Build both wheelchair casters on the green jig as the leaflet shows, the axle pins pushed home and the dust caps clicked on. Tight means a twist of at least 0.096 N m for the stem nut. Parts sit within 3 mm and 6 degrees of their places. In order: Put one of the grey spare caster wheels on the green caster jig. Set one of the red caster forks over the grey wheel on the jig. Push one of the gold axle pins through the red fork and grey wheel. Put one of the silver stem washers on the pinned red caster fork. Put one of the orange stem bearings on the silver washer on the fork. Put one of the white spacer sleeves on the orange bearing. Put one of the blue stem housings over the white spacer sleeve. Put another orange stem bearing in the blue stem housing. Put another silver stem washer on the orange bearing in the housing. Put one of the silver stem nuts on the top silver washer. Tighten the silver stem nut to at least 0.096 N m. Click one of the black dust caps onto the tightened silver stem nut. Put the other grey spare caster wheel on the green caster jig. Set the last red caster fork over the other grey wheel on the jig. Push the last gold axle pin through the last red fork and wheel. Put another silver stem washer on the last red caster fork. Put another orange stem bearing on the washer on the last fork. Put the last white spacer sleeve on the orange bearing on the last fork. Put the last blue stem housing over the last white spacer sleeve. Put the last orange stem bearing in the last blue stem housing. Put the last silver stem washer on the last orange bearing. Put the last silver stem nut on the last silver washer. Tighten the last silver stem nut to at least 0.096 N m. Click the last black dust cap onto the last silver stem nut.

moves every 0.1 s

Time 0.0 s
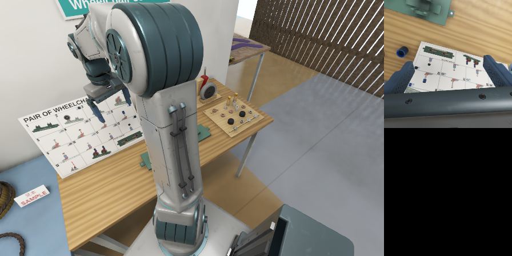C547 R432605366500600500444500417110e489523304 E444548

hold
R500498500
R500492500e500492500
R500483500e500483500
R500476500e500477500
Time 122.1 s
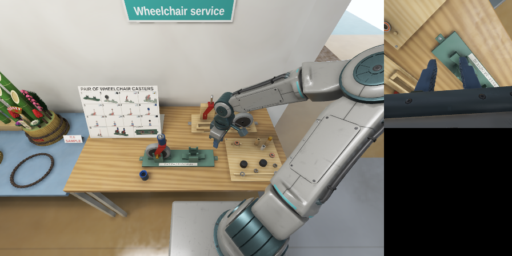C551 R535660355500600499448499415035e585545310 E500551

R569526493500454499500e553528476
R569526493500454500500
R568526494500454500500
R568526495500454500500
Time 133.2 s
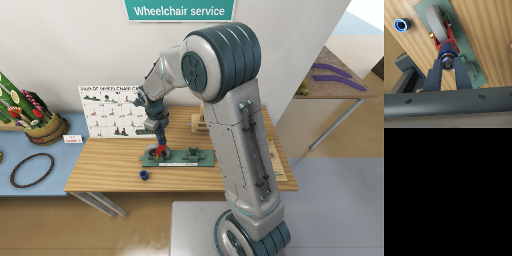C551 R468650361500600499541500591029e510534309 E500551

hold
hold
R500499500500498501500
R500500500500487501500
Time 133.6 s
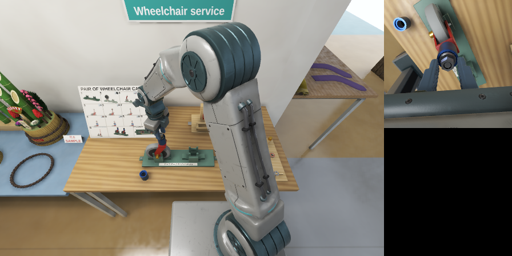C551 R468650361500600499539500592029e510534309 E500551

R500500500500474500500
R500500500500458500500e510501509
R500500500500447500500
R501500500500442500500
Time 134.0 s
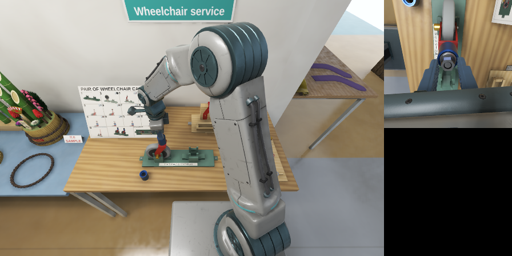C551 R467650361501600500479501598029e514535312 E500551

R500500500500441500500
R500500500500441500500e515504512
R501500500500440500500
R501500500500440500500
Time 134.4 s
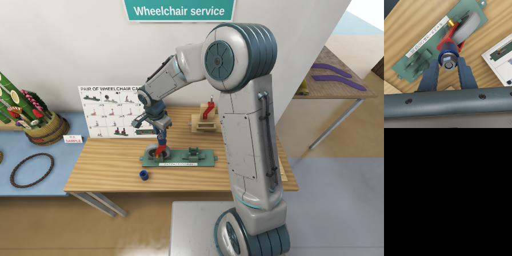C551 R468650361501600500414501550029e519536316 E500551

R500500500500440500500
R499500500500441500500
R500500500500441500500e516507514
R500500500500440500500
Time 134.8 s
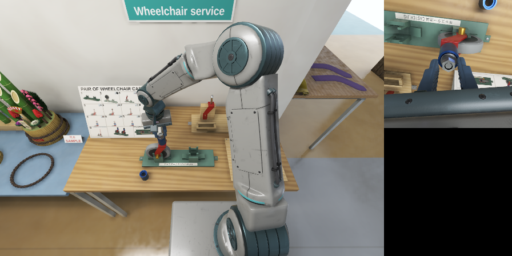C551 R467650361501600500405501470029e525538321 E500551

R501500500500440500500
R500500500500440500500
R500500500500441500500e517512516
R500500501500441500500
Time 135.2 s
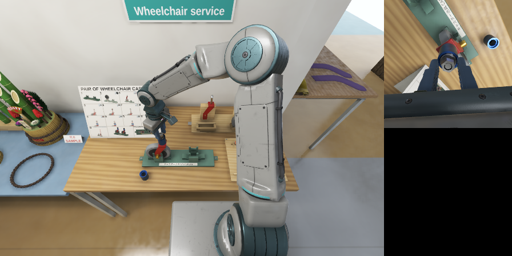C551 R467650361501600500458500409029e531542327 E500551

R500500501500441500500
R500500500500440499500
R500500499500440499500e516516517
R500500500500440500500
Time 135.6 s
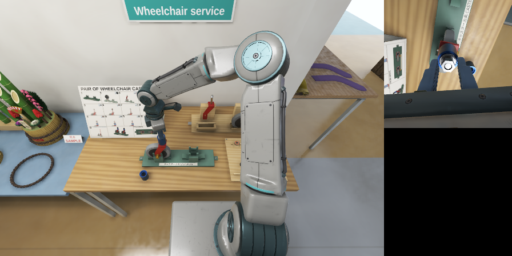C551 R467650361501600500539500408029e538548333 E500551

R500501500500441500500
R500501500500441500500
R500500499500440500500e514521516
R500500500500440500500
